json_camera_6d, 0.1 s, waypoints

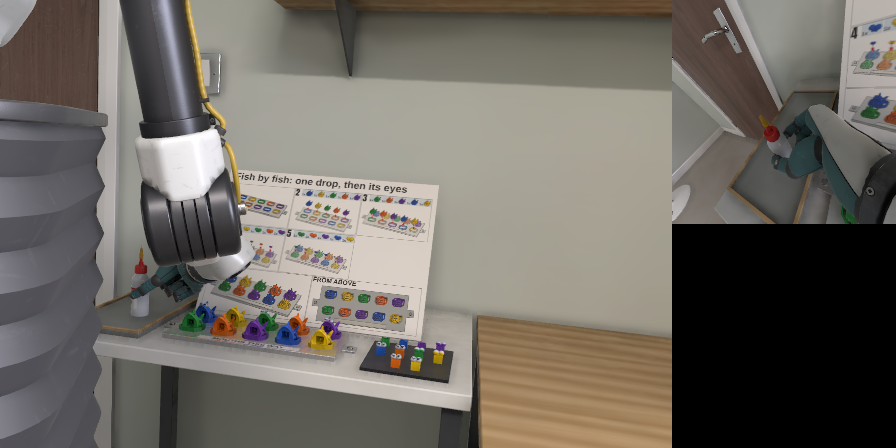R -341 116 1083, -86 50 11, 5 -13 99, 14, tips 15 26 124, 15 66 125, 6 45 62, -10 43 56, -22 42 51. Base. Camera 336, 6 -99 -13
{"arm": {"position": [-0.341, 0.116, 1.083], "rotation": [-0.511, -0.855, -0.091, 0.047, -0.133, 0.990], "gripper": 0.014, "thumb": [0.015, 0.026, 0.124], "index": [0.015, 0.066, 0.125], "middle": [0.006, 0.045, 0.062], "ring": [-0.010, 0.043, 0.056], "little": [-0.022, 0.042, 0.051]}, "base": [0.000, 0.000, 0.000]}

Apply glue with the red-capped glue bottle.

{"arm": {"position": [-0.341, 0.115, 1.083], "rotation": [-0.520, -0.849, -0.099, 0.039, -0.140, 0.989], "gripper": 0.017, "thumb": [0.015, 0.023, 0.124], "index": [0.015, 0.070, 0.126], "middle": [0.006, 0.045, 0.062], "ring": [-0.011, 0.042, 0.056], "little": [-0.021, 0.041, 0.051]}, "base": [0.000, 0.000, 0.000]}
